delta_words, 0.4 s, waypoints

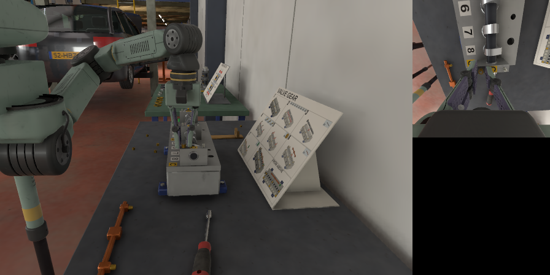R -54 239 669, 0 100 0, 100 0 1, 16. Base. Camera 418, 1 33 94, 100 -2 0

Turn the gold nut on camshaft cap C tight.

R left 3 ccw 51 B500500500
